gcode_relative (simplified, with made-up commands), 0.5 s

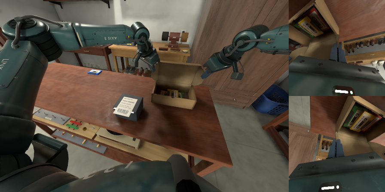R 612 -139 170, 44 20 -88, -58 81 -11, 2. L 605 128 170, 45 -19 -87, 57 82 12, 2. Base. Head 17 41. Camera 110 25 414, 72 22 -66, 29 -96 0

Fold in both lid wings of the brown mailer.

T1 G91 G1 X-19.8 Y28.7 Z-13.0 A10.0 B-4.0 C-35.4 S0.3
T2 G91 G1 X-19.1 Y-29.6 Z-11.5 A-10.2 B-4.1 C35.8 S0.1
